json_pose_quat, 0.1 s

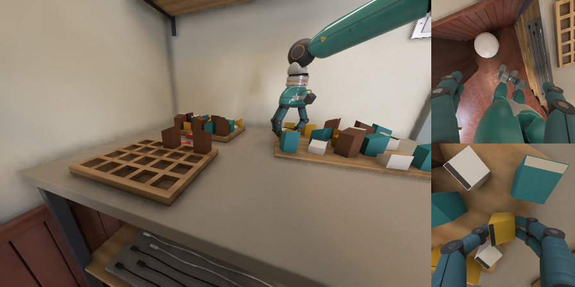R 503 -471 844, 1 -1 -100, 31 95 -1, 35, tips 0 -26 146, 12 26 147, -12 26 147. L 300 220 1073, 1 0 -100, 38 -93 0, 126, tips 0 75 145, 12 -74 147, -12 -74 147. Base. Head -26 20. Camera 183 -41 978, 85 -41 -34, -44 -90 0
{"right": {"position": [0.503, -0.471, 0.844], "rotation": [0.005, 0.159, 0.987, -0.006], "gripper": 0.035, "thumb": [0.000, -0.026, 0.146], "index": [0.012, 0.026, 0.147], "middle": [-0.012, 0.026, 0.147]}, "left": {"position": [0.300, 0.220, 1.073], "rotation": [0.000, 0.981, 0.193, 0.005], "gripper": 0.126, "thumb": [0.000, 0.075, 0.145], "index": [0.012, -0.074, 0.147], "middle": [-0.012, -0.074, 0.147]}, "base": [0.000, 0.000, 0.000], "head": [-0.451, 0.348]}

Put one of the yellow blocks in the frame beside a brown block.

{"right": {"position": [0.502, -0.471, 0.844], "gripper": 0.019, "thumb": [0.000, -0.016, 0.143], "index": [0.012, 0.018, 0.145], "middle": [-0.012, 0.019, 0.145]}}
